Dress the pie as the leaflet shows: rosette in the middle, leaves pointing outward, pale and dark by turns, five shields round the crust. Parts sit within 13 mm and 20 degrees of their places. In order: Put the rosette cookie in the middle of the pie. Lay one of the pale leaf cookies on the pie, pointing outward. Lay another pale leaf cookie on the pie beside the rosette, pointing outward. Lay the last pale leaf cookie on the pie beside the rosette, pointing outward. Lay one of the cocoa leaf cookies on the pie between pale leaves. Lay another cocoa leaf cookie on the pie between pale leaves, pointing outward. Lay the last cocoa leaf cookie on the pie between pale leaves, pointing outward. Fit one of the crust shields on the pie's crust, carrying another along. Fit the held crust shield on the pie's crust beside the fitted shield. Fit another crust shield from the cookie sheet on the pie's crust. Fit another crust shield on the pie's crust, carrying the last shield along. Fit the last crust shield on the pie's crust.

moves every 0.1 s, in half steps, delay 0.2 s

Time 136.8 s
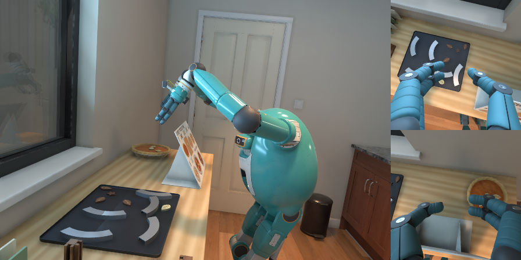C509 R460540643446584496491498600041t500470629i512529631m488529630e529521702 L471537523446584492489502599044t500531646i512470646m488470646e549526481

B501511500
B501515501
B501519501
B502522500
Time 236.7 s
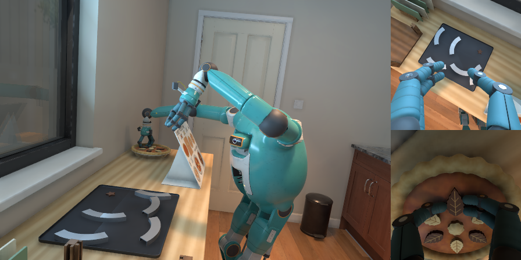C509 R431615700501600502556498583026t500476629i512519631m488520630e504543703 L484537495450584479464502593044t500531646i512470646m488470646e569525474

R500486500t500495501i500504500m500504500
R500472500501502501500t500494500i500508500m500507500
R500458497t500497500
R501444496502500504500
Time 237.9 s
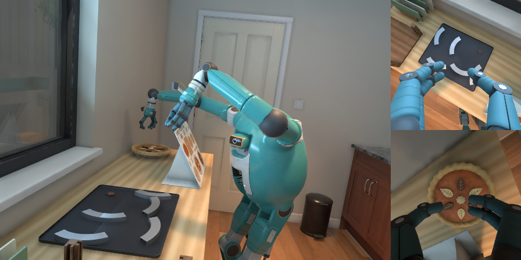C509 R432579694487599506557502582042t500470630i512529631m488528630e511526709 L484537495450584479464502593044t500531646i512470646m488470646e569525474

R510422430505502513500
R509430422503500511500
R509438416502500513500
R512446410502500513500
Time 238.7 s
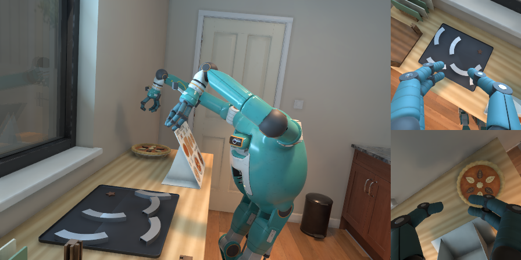C509 R436547661468594511557509582042t500470630i512529631m488528630e507517701 L484537495450584479464502593044t500531646i512470646m488470646e569525474

R514482396502500513500
R514486396503502514500
R512492395502502513500
R512496395502500513500
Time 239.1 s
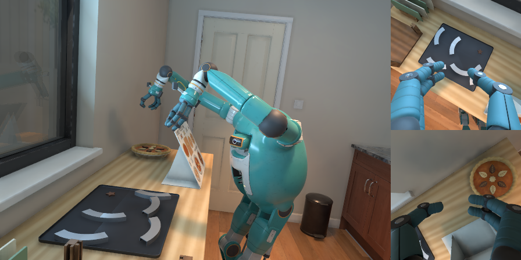C509 R438542638459590513556513582042t500470630i512529631m488528630e501514689 L484537495450584479464502593044t500531646i512470646m488470646e569526474

R512498400503500511500e484480426
R512500413503500511500e493474434
R508498447
hold
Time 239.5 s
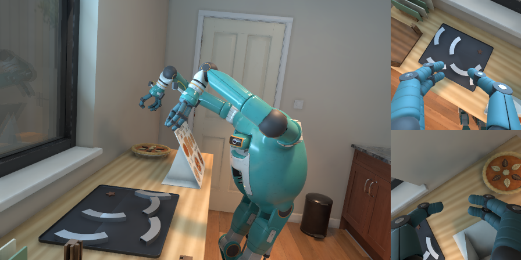C509 R441540615451585516555516582042t500470630i512529631m488528630e495511673 L484537495450584479464502593044t500531646i512470646m488470646e569525474

hold
hold
hold
hold
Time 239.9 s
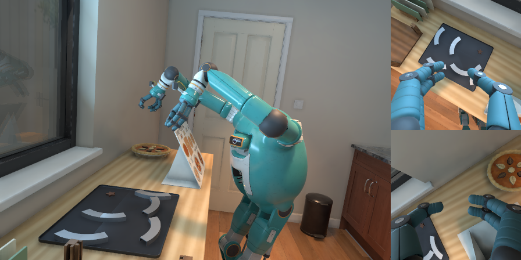C509 R442540608448584517554517582042t500470630i512529631m488528630e495509667 L484537495450584479464502593044t500531646i512470646m488470646e569525474

Rt500499502i500502501m500502502
Rt500490510i500511509m500512510
Rt500476516i500528516m500528516
Rt500462514i500534514m500534514
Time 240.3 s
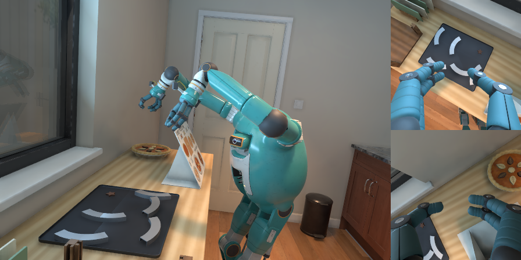C509 R442540608448584517554517582042t500470630i512529631m488529631e495509667 L484537495450584479464502593044t500531646i512470646m488470646e569525474

Rt500466506i500528507m500528507
Ri500515501
Rt500492498i500510499m500510499
hold
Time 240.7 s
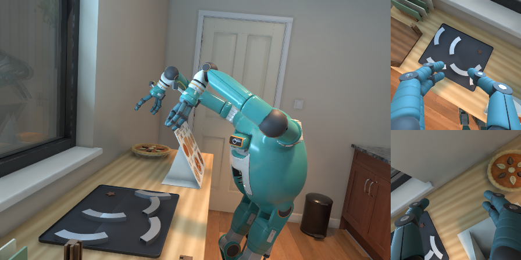C509 R442540608448584517554517582114t500433647i512564648m488564648e495509667 L484537495450584479464502593044t500531646i512470646m488470646e569525474

hold
Rt500508500i500491500m500491500
Rt500512500i500488500m500488500
Rt500511500i500489500m500489500
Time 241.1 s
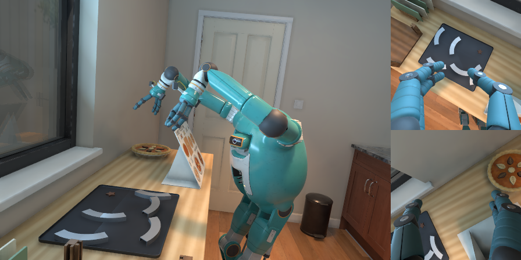C509 R442540608448584517554517582126t500426646i512574647m488574647e495509667 L484537495450584479464502593044t500531646i512470646m488470646e569525474

Rt500509499i500490499m500490499
Rt500507499i500489499m500490499
Rt500506500i500489500m500489500
Rt500506500i500488500m500488500
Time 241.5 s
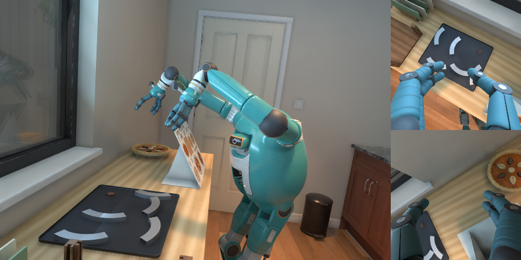C509 R442540608448584517554517582104t500438646i512560647m488560647e495509667 L484537495450584479464502593044t500531646i512470646m488470646e569525474

Rt500507500i500488500m500488500
Rt500508500i500488500m500488500
Rt500508500i500488500m500488500
Rt500508500i500488500m500488500
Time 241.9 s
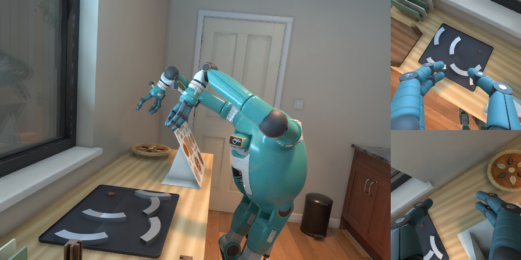C509 R442540608448584517554517582082t500446646i512545647m488546647e495509667 L484537495450584479464502593044t500531646i512470646m488470646e569525474

Rt500509500i500494500m500494500
Rt500509500i500495500m500495500
Rt500511500i500496500m500496500
Rt500504500i500499500m500499500
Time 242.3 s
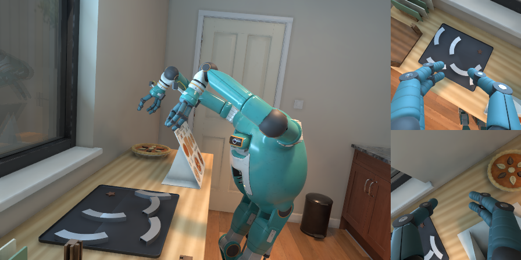C509 R442540608448584517554517582058t500458646i512532647m488533647e495509667 L484537495450584479464502593044t500531646i512470646m488470646e569525474

Rt500503499i500496499m500495499
Rt500503500i500499500m500498500
Rt500505500i500499500m500499500
hold
Rt500502500i500498500m500499500
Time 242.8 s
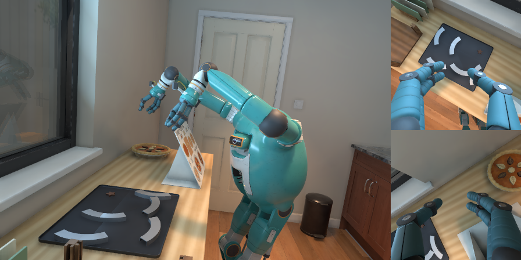C509 R442540608448584517554517582046t500465645i512529646m488528646e495509667 L484537495450584479464502593044t500531646i512470646m488470646e569525474

Rt500504499i500495499m500496499
Rt500501500i500500501m500501500
Ri500502500m500501500
hold
Ri500501500
hold
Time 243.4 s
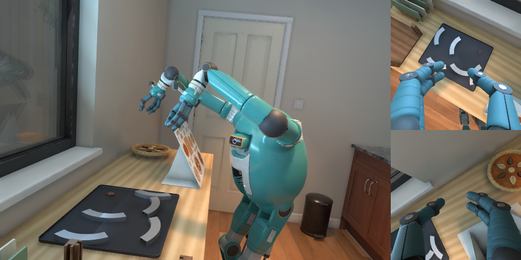C509 R442540608448584517554517582041t500470645i512528647m488528646e495509667 L484537495450584479464502593044t500531646i512470646m488470646e569525474

B500502499
B500504498
B500506496
B500509495
B501511494
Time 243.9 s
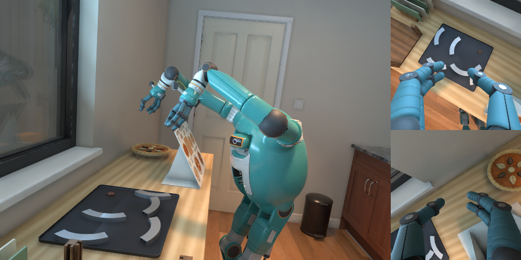C509 R442540608448584517555517582041t500470645i512529647m488528646e495509667 L484537494450584479465502594044t500531646i512470646m488470646e569525473

B501513493
B501514492
B501516491
B501519489
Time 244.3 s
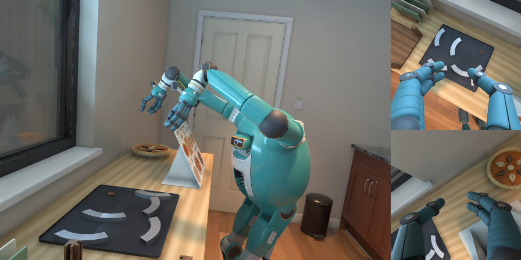C509 R444540606449584518556517581041t500470645i512529647m488528646e498509664 L483537492449584480467502594044t500531646i512470646m488470646e568525469

B501521488
B501522488
B501524487
B501525485
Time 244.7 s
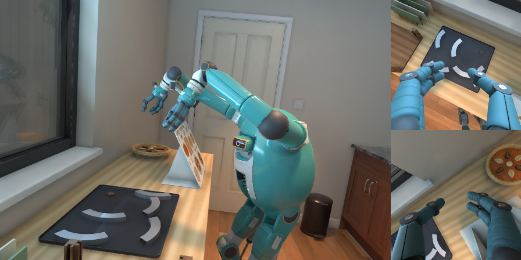C509 R447540603449584520559517579041t500470645i512529647m488528646e502509660 L482537488449584482470502595044t500531646i512470646m488470646e566525463

B502527484
B502529484
B502530483
B502531482
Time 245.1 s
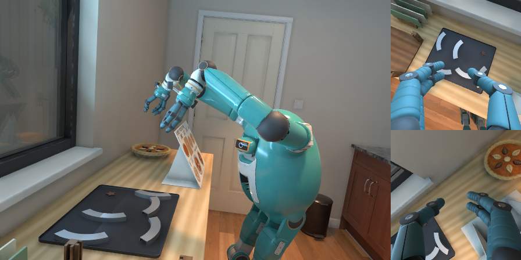C509 R450540599450584522563517576041t500470645i512529647m488528646e508509654 L480537482448584484474502597044t500531646i512470646m488470646e563525454

B502533481
B502534481
B502535481
B502536480
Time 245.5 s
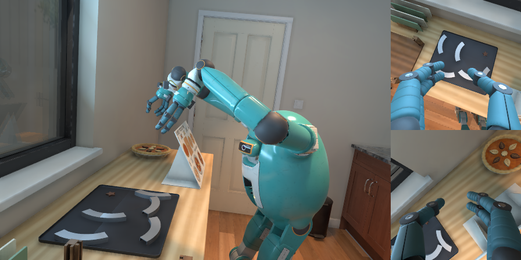C509 R454540594451584525567517572041t500470645i512529647m488528646e515509645 L477537475447584487480502598044t500531646i512470646m488470646e559525442

B502537479
B502538478
B502538478
B503539478
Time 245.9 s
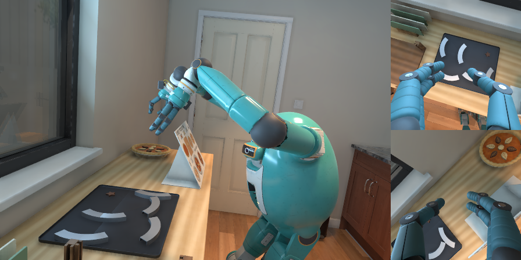C509 R458540588453584528571517568041t500470645i512529647m488528646e522509635 L474537468446584491486502599044t500531646i512470646m488470646e553525430

B503539478
B502539478
B502540478
B503540478
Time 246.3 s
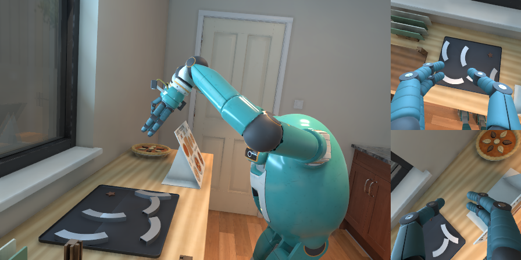C509 R462540580455584531576517563041t500470645i512529647m488528646e529509623 L470537460446584495493502600044t500531646i512470646m488470646e546525417

B503540477
B502539477
B502539478
B503539478
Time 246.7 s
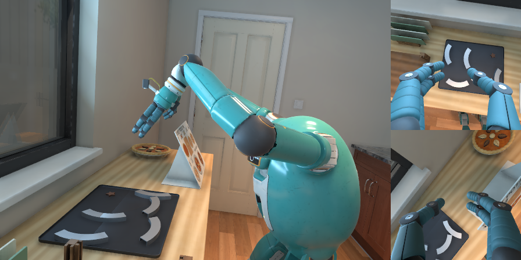C509 R466540573457584534580517558041t500470645i512529647m488528646e536509611 L465537452446584498500502600044t500531646i512470646m488470646e538525404

B503538478
B502538479
B502537479
B502536480
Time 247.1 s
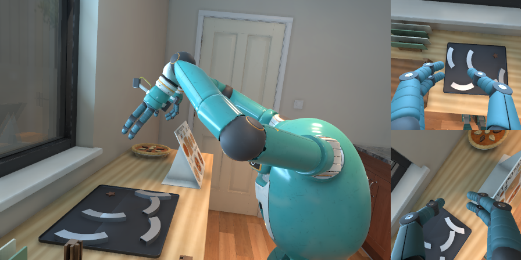C509 R469540565460584537584517552041t500470645i512529647m488528646e541509599 L459537445446584502507502600044t500531646i512470646m488470646e529525392

B502535480
B502534481
B502533481
B502532482
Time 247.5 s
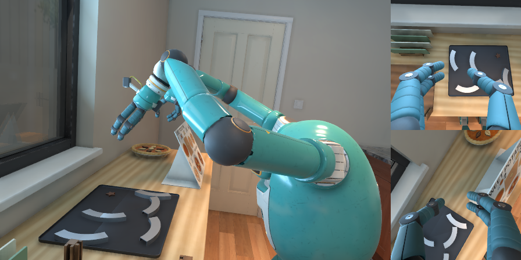C509 R471540559462584539586517547041t500470645i512529647m488528646e546509587 L455537439446584505512502599044t500531646i512470646m488470646e521525381

B502530483
B502529484
B501528484
B501526485
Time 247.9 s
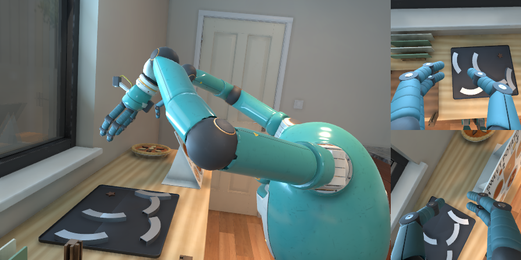C509 R473540552464584541589517542041t500470645i512529647m488528646e549509576 L449537433446584508518502598044t500531646i512470646m488470646e512525372

B501524486
B502522488
B501520489
B501519489
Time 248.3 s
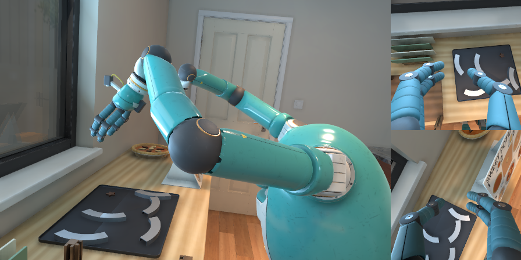C509 R474540547466584543591517538041t500470645i512529647m488528646e551509567 L446537430447584511522502597044t500531646i512470646m488470646e505525365

B501517490
B501515492
B501513493
B500511494
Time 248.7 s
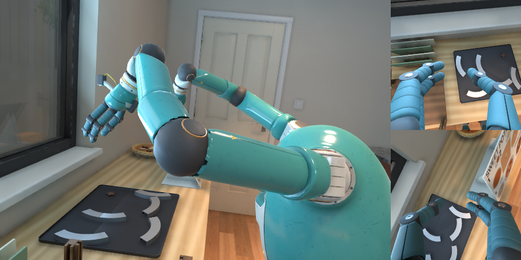C509 R475540543468584544592517535041t500470645i512529647m488528646e552509561 L442537426447584513526502597044t500531646i512470646m488470646e500525360

B500509495
B500506496
B500504497
hold
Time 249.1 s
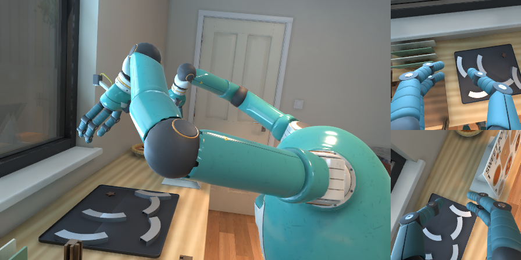C509 R475540541468584544593517533041t500470645i512529647m488528646e553509557 L440537425447584514527502596044t500531646i512470646m488470646e496525357

hold
hold
L526504525500514502500
L552510547498528502500
L563520556498534502500
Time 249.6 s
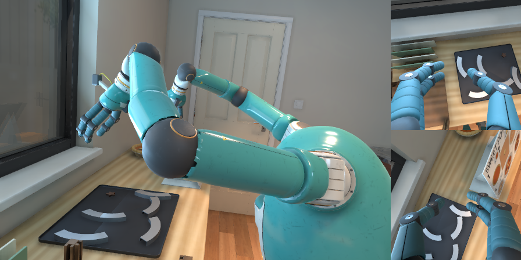C509 R475540541469584544593517533041t500470645i512529647m488528646e553509556 L440537425447584514528502596044t500531646i512470646m488470646e496525357

L563528558498536504500
L561538556498538504500
L559544552498536502500
L556550549498536502500
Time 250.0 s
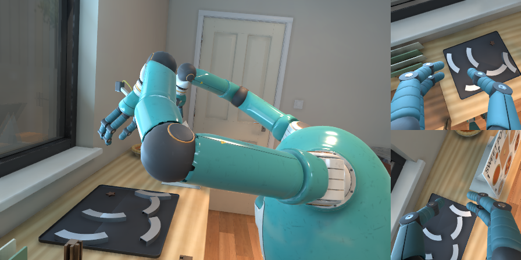C509 R475540541469584544593517533041t500470645i512529647m488528646e553509556 L453541437450583525550504587044t500531646i512470646m488470646e495528357

L552556547498536502500
L548562545498536502500
L542568540500536502500
L539574536500536502500
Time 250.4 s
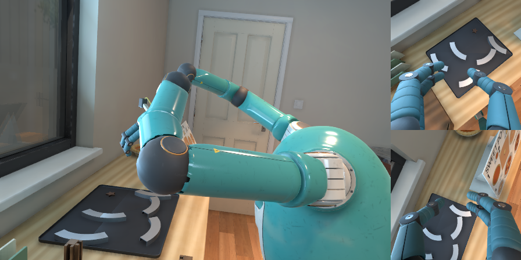C509 R475540541469584544593517533041t500470645i512529647m488528646e553509556 L465552448456583536572508569044t500531646i512470646m488470646e494534359

L535576531498536504500
L530578527498536504500
L526582525498536502500
L520586520500536502500
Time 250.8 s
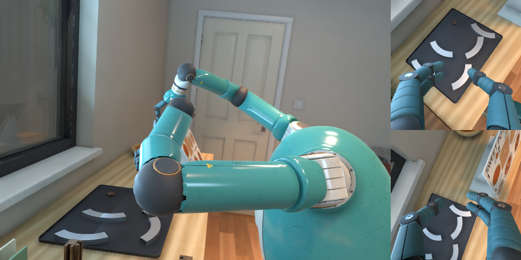C509 R475540541469584544593517533041t500470645i512529647m488528646e553509556 L474568457466582545588511547044t500531646i512470646m488470646e493544359

L517588516500536504500
L513590511498536504500
L507588509498536504500
L504580504500532502500
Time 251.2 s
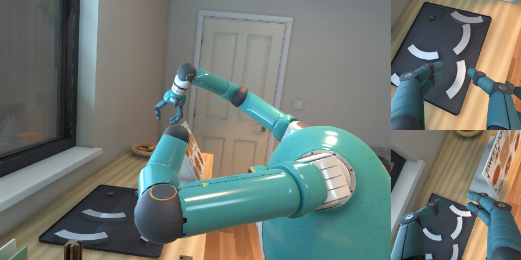C509 R475540541469584544593517533041t500470645i512529647m488528646e553509556 L479587462477582552597513521044t500531646i512470646m488470646e494555358

L502566502500526502500
L500538500500516502500
hold
hold
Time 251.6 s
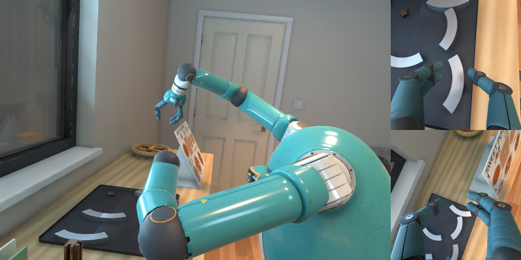C509 R475540541469584544593517533041t500470645i512529647m488528646e553509556 L481605463489583555599515497044t500531646i512470646m488470646e497564357

L500500500
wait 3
L502500502
hold
L500500500
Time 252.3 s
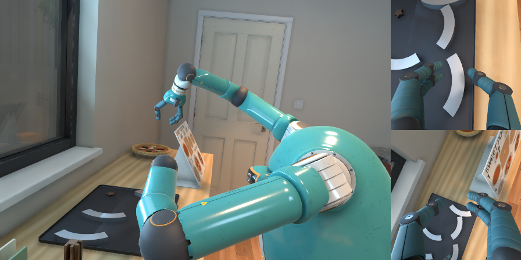C509 R475540541469584544593517533041t500470645i512529647m488528646e553509556 L481606463490583555599516495044t500531646i512470646m488470646e497564357

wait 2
L496512504
L493526505498500500500
L496534504
L498532502
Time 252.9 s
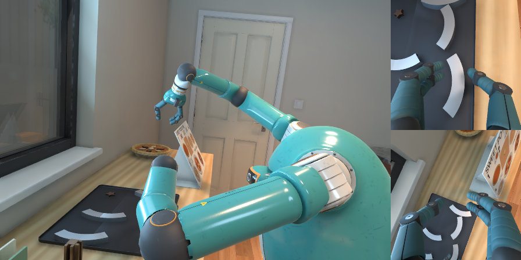C509 R475540541469584544593517533041t500470645i512529647m488528646e553509556 L480607464490583555599516494044t500531646i512470646m488470646e497565357

L500528500
L500520500
L502510500
hold
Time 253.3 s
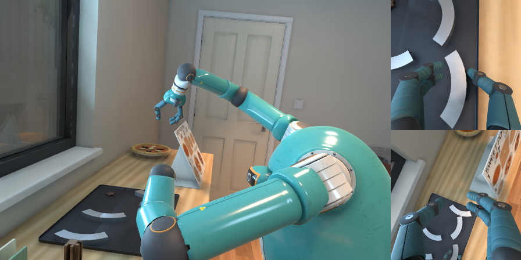C509 R475540541469584544593517533041t500470645i512529647m488528646e553509556 L480614464490583555599516494044t500531646i512470646m488470646e498568358

L500500500
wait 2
L500504500
L500508500
L500510500502500500500
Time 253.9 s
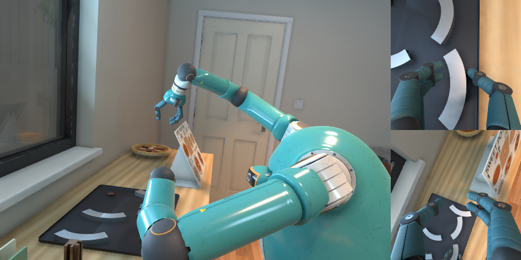C509 R475540541469584544593517533041t500470645i512529647m488528646e553509556 L480616464490583555599516494044t500531646i512470646m488470646e498569358

L500508500
L498506500500500500500
L500500500
L500500500
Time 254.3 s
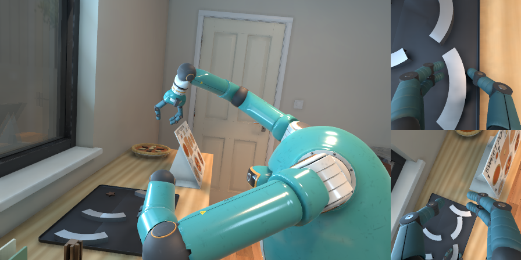C509 R475540541469584544593517533041t500470645i512529647m488528646e553509556 L480617464490583555599516494044t500531646i512470646m488470646e499570358

hold
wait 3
Rt500499500i500501500m500502500 Lt500496500i500504500m500504500
Lt500492500i500507500m500507500
Lt500496499i500503499m500503499
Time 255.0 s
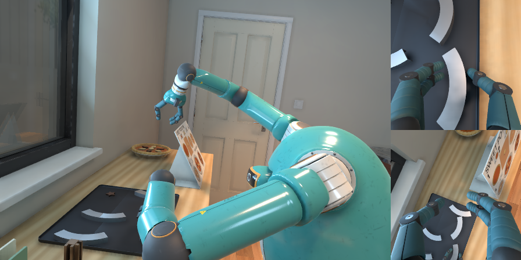C509 R475540541469584544593517533041t500470645i512529647m488528646e553509556 L480617464490583555599516494044t500531646i512470646m488470646e499570358

Lt500493498i500505499m500505499
Lt500497500i500503500m500503500
Lt500497501i500503501m500503501
Lt500501500i500499500m500499500
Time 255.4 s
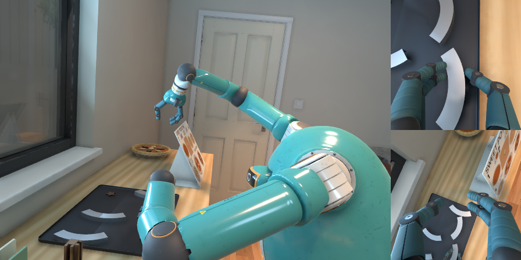C509 R475540541469584544593517533043t500469645i512529647m488530646e553509556 L480617464490583555599516494032t500525645i512475646m488475646e499570358

Lt500497499i500502499m500502499
L500500500t500495498i500504499m500504499
L498488500
L498474500t500494498i500505499m500504499
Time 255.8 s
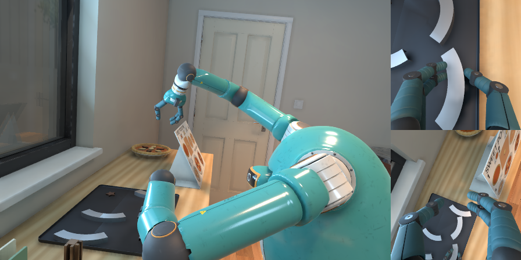C509 R475540541469584544593517533043t500469645i512529647m488530646e553509556 L480617464490583555599516494031t500524645i512476646m488476646e499570358

L500460500500494500500m500505499
L502448498500488500500t500495499
L498428498498482500500i500501500m500507498
L496410498498474498500t500495499
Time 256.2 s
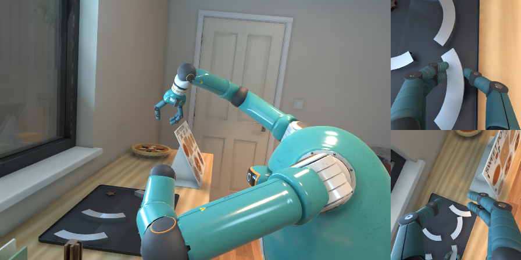C509 R475540541469584544593517533043t500469645i512529647m488530646e553509556 L480614464490583555599516495027t500522644i512479646m488476646e498568358

L495402493498470498500
R501502494 L491400491498468500500
R499508464500502496500e486482477 L489400489498468500500
R499518430503506492500e472468453 L485400487498468500500
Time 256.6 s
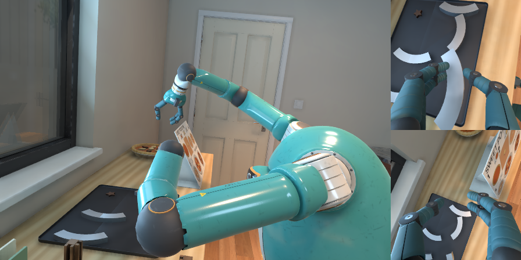C509 R475540541469584544593517533043t500469645i512529647m488530646e553509556 L479594463480583552598515514026t500522645i512480646m488476646e495559359

R500534412505508490500e461472440 L478402480498468500500
R500554412503506488500e460480438 L474406475498468498500
R499562422503506488500e457498442 L469406471500468500500
R501576430503508488500e455510442 L463414466500468500500
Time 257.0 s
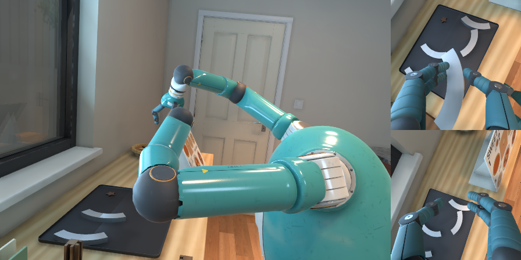C509 R475543530473584546594513530043t500469645i512529647m488530646e548505547 L476574461469584545592515535026t500522645i512480646m488476646e492545362

R500582438503508490500e459512444 L454420459498468500500
R499584446503508490500e461526450 L446428453498468500500
R498594456503508488500e458544456 L441442446498468500500
R498594462503506490500 L435448442500470500500
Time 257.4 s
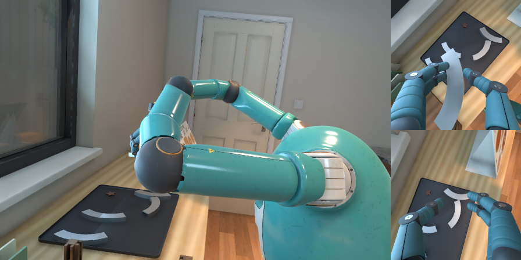C509 R475560512484585551597504525043t500469645i512529647m488530646e539505534 L467551452458584535579515559026t500522645i512480646m488476646e492533363

R499602470501506488500 L430468437498468500500i500499501m500508498
R498598476501506488500 L428478435498468500500
R498600484503508490500 L432488437498470500500
R499600488503508490500 L439496444498474502500
